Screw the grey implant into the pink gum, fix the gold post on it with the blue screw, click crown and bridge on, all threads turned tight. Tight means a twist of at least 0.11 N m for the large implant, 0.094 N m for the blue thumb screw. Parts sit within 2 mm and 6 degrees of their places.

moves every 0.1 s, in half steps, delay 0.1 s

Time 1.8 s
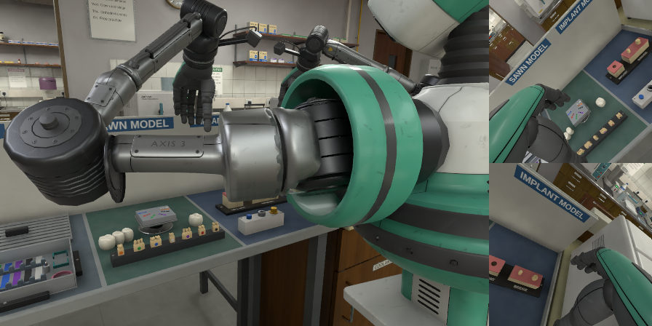C514 R535516496500600500466500594096t515488623i521606624m504606625r487607622l472604602e618504453 L475518421499600500535500406096t515512623i521394624m504394625r487393622l472396602e450517336

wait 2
Li501500500r500511501l500502501
Li502500500m501500500r500542494l502524507
Lm502500500r502564467l506554496
Li502500500r503553448l507562468
Lr502525453l504540454
Ll502513464
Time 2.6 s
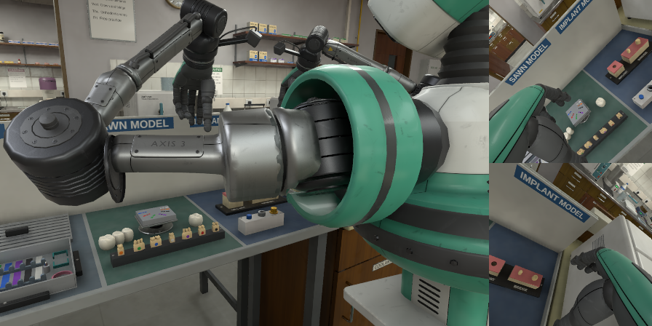C514 R535516496500600500466500594096t515488623i521606624m504606625r487607622l472604602e618504453 L475518421499600500535500406096t515512623i523394624m506394625r489456593l477448599e450517336

Lr500500492
Li500502501r500500497l501499494
R504500489 Lt500494501i500509501m500506500
R510500475 Lt500489501i500514501m500512500l500500497
R518500455 L500502500t500489501i500512500m500512500
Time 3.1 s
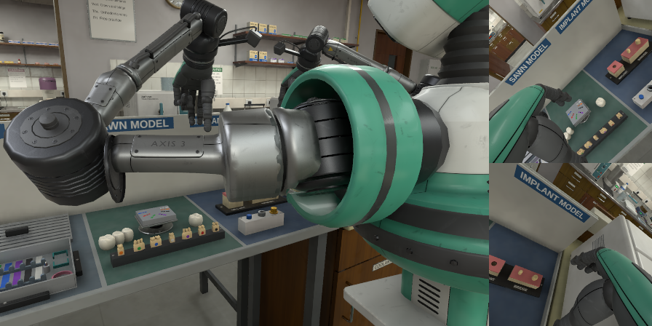C514 R535516495500600500466500594096t515488623i521606624m504606625r487607622l472604602e619504453 L475518421499600500535500406096t515511623i524397625m506395625r490460567l479461561e450517336

R524498437 L502502499t500488500i500510499m500512500
R531498418 L502504499t500487500i500511500m500512500
R533498405e540494500 L502504499t500487500i500512500m500512500
R537498399e548468494 L499506498t500487500i500513500m500512500
R538498396e554448487 L499504498t500488500i500512500m500512500e501498493
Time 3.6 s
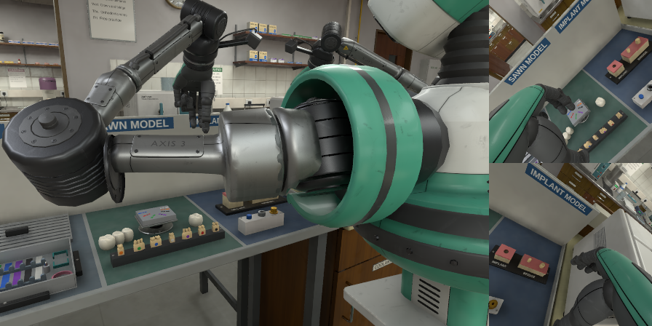C514 R541516479500600501466499594096t515488623i521606624m504606625r487607622l472604602e627505454 L475519421499600500535500406060t515492624i524418625m506415625r490460566l478461560e450517335

R537500404e548450485 L499504498t500490500i500505500m500512500
R534500412e539454483 L502504499t500492500i500505500m500505500
R528500426e526462485 Lt500498500m500505500
R522498440e518468487 L501502502t500497500
R515500454e510474488 Lt500497499i500502499m500503499r500500499
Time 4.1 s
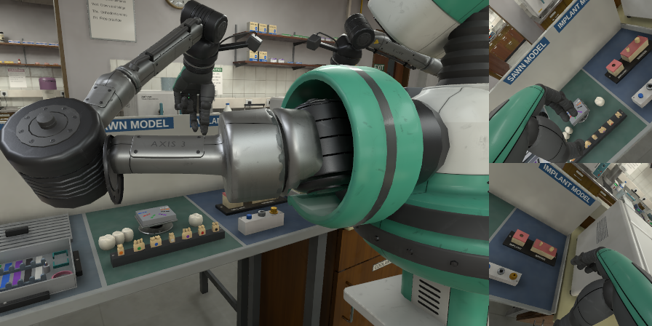C514 R549516456500600501466499594096t515488623i521606624m504606625r487607622l472604602e638494450 L475520421499600500535500406034t515478624i524429625m506428625r490460566l478461560e450517334

R511498468e511478490 L500502500t501487497i499506499m500507498r500500497l501499498
R506498481e505484493 Lt500498500i500501500m500501500r500500499l501500500
Lt500493499i500504500m500504499r500499499l501500498
L500500500t499506502i501497501m501496501r500500502l500500501
Lr500500501
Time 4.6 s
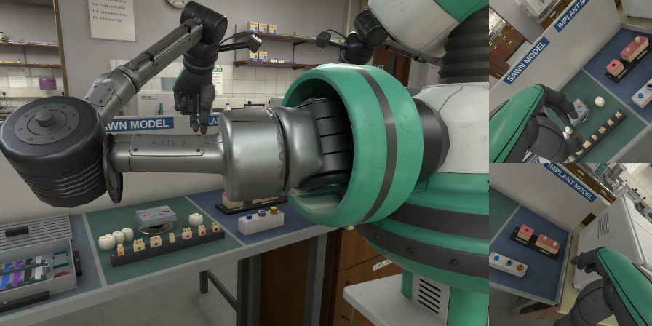C514 R552516449500600501466499594096t515488623i521606624m504606625r487607622l472604602e640489448 L475521421499600500535500406021t515470623i524434625m506434624r490460565l479461559e450516333

Ll500500501
B500499499
B503492495
B508480488
B514466479
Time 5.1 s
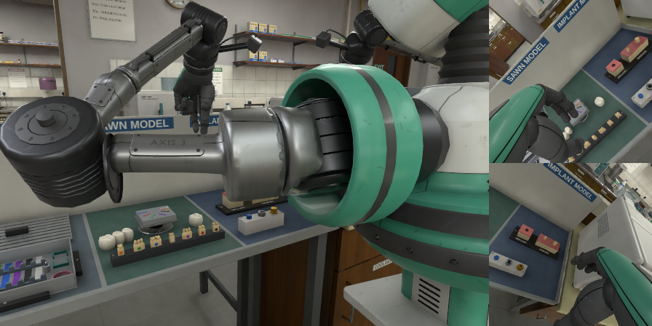C514 R552516449500600500466500594096t515488623i521606624m504606625r487607622l472604602e641489448 L475521422500600500535500406030t515476625i524431626m507430625r490460566l479461560e451516334

B519453471
B522444466
B523439463
B523439462
B522443464
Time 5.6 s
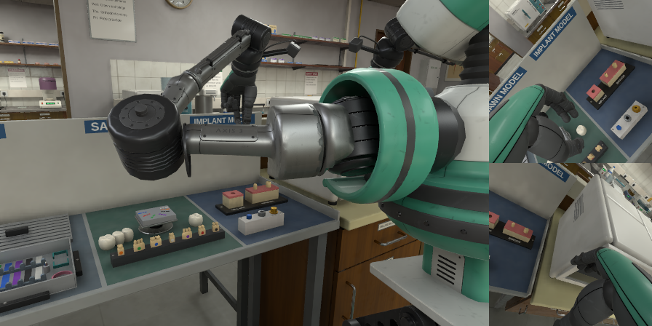C514 R586517470500600500477500597096t515488623i521606624m504606625r487607622l472604602e677489460 L506521452499600500524500403030t515476625i524431626m507430625r490460566l479461559e474516370

B520450469
B516459475
B511471482
R495498494 B505486491
hold
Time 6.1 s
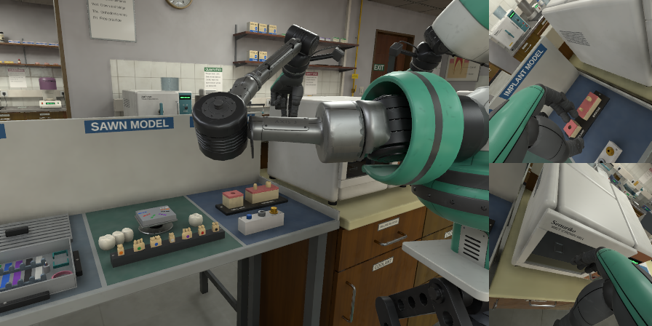C514 R613517484499600500485500599096t515488623i521606624m504606625r487607622l472604602e698489464 L532521472499600500515500401030t515476625i524431626m507430625r490460566l479461559e489516390

hold
hold
hold
hold
hold
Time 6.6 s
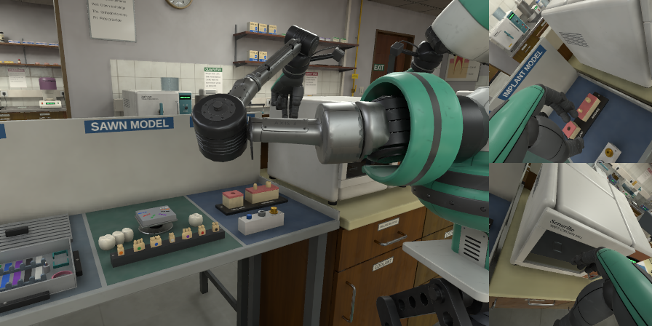C514 R612516482500600501486500599096t515488623i521606624m504606625r487607622l472604602e699489464 L531521471500600500515500401030t515476625i524431626m507430625r490460566l479461559e490516390

hold
hold
hold
hold
L499510498
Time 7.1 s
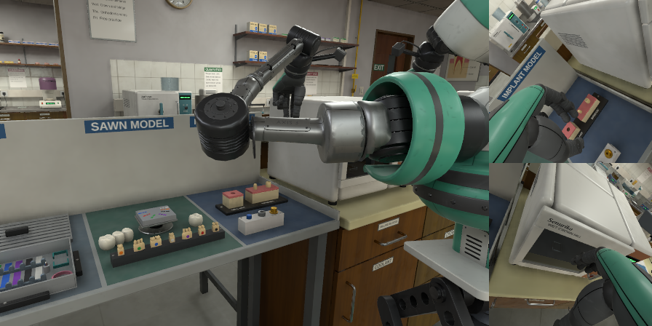C514 R613516483500600500486500599096t515488623i521606624m504606625r487607622l472604602e700489464 L532521472499600500515500401030t515476625i524431626m507430625r490460566l479461559e490516391

L494522496
L485538492
L479552490
L473572486499498498500
L470584484
